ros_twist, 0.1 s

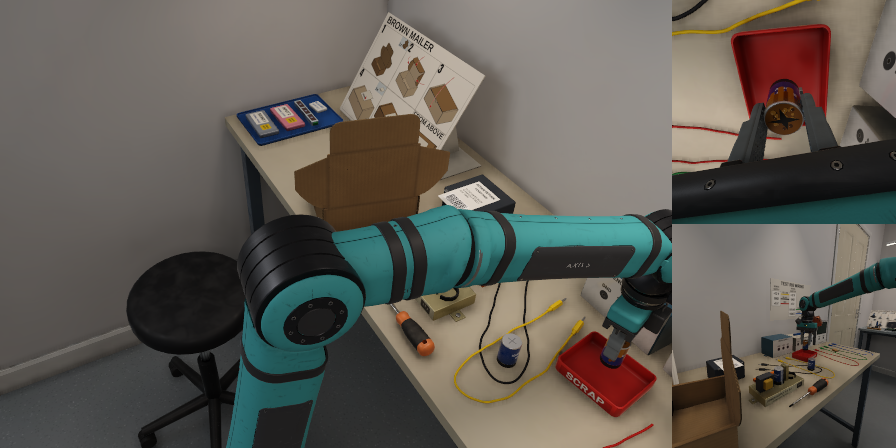R 679 160 895, 0 0 -100, 77 63 0, 34. Base. Camera 160 -434 1703, 6 76 -65, 100 -8 0

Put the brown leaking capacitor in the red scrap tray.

twist: {linear: {x: 0.005, y: 0.000, z: -0.090}, angular: {x: 0.00, y: 0.00, z: 0.00}}
gripper: {position: 0.024}
cmd_vel: {linear: {x: 0.000, y: 0.000}, angular: {z: 0.00}}
